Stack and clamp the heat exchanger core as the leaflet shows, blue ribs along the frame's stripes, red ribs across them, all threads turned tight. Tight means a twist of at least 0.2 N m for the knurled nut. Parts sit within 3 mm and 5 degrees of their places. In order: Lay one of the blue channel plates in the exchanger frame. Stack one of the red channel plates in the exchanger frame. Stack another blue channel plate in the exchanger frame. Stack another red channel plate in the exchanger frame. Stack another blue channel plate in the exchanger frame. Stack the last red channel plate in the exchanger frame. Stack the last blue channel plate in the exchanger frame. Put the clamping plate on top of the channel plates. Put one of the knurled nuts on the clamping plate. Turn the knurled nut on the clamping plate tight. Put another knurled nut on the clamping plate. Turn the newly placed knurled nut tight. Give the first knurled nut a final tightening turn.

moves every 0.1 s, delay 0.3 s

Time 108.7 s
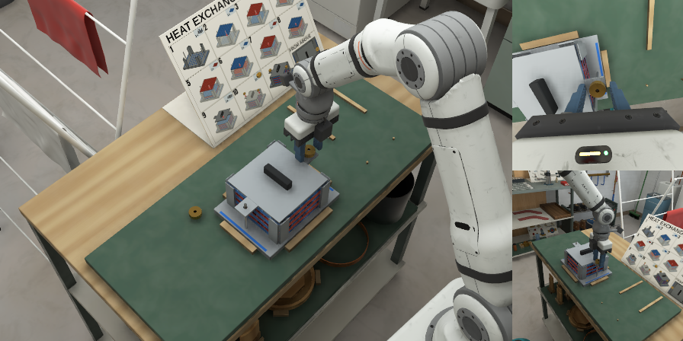C554 R527771458500600500563500578042e559645401

R500492500500461500500
R498485499500480500500
R489481495500489500500
R475481490500487500500
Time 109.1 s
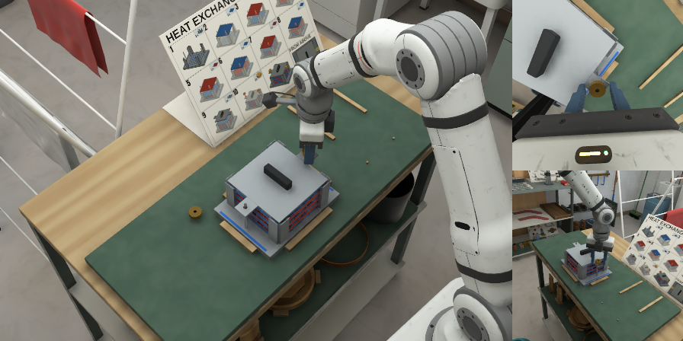C554 R527770458500600500489500599042e560645401

R460486484500483500500
R450492480500481500500
R445496478500480500500
R444498478500479500500
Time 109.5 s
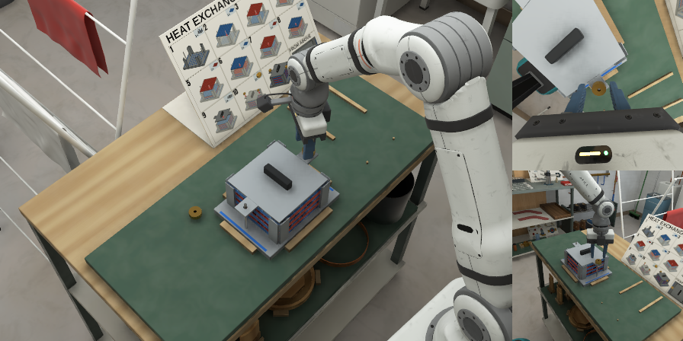C554 R520763455500600500470500595042e557643396

R444499478500479500500
R444501477500479500500
R444504478500479501500
R446510478500479501500
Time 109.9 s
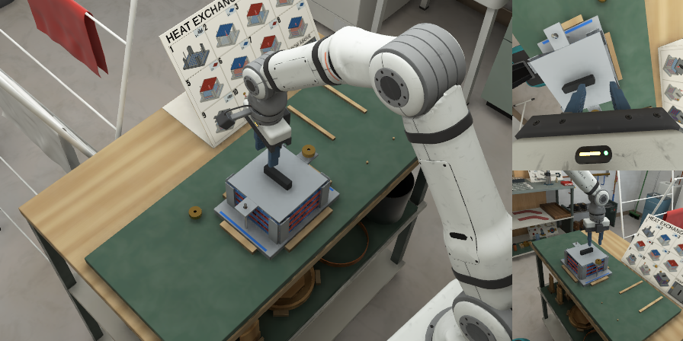C554 R498762447501600500444500583042e547646392

R451521481500479501500
R458534483500480500500
R471544489500482500500
R482548493500485501500
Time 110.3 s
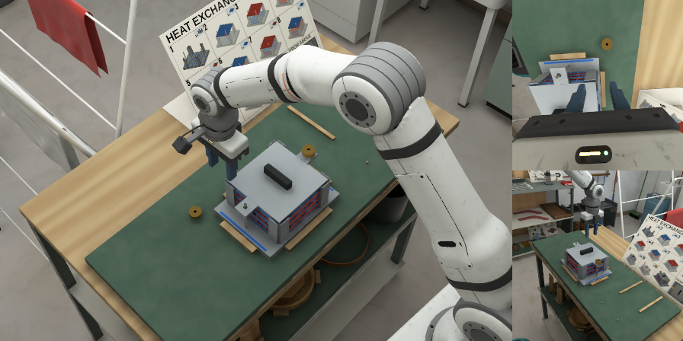C554 R476764438501600500422500563042e534654391

R493539497500489501500
R498526499500493501500
R500511501
R501504500
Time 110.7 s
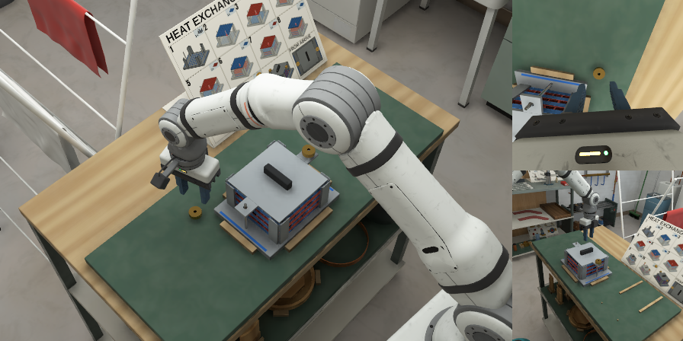C554 R466779434501600500411501545042e526663392

hold
hold
hold
R500504500
